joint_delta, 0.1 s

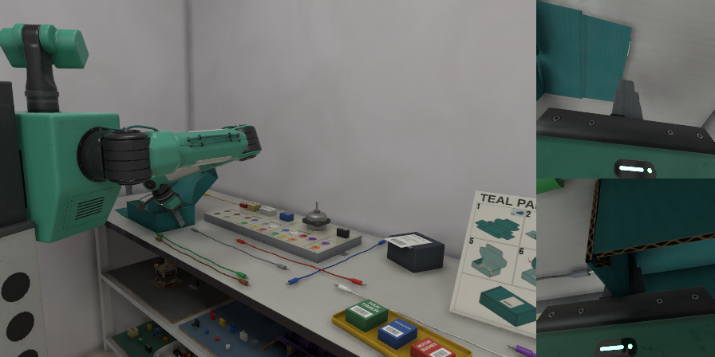R joints 92 18 -114 113 58 -83 126, 531 -53 801, 42 -18 -89, 40 92 0, 9. L joints 86 46 -92 83 88 -84 14, 671 320 852, 0 0 -100, 39 92 0, 0. Torso joints 562. Base. Camera -639 -919 1254, 90 39 -19, 40 -92 1

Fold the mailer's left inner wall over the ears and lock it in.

R497496493500486498508498 L471497498476486526480501 B500500500
